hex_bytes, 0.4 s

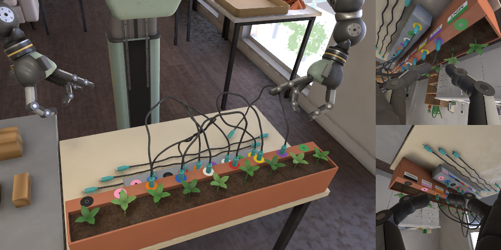R -286 467 592, 45 87 -20, 39 0 92, 25, tips 0 -22 129, 23 100 131, 0 20 130, -23 102 129. L 358 482 658, -36 84 -41, 83 9 -55, 22, tips 0 21 145, 23 -102 129, 0 -19 146, -23 -102 129. Base. Camera 711, 4 64 77, 100 -7 0

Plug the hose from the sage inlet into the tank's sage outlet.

800800800800800800CD78008008008008008008008008008008008008057FE742800800800D33800800800800800800800800800800800800800800800
